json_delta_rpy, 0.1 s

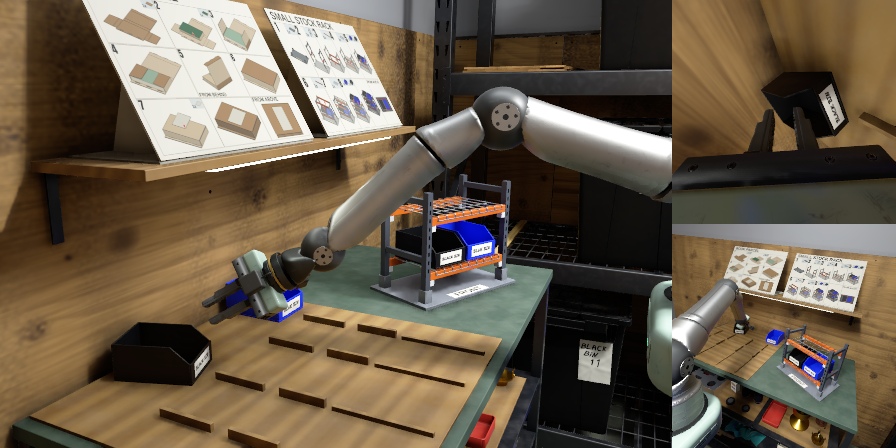R 818 315 942, 77 39 -50, -60 21 -77, 22. Base. Camera 176 1080 1319, 45 -86 -22, -89 -46 0

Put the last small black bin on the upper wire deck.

{"arm": {"position": {"x": 0.2, "y": -0.1, "z": 0.7}, "rotation": {"roll": -3.4, "pitch": -0.7, "yaw": 2.3}}}
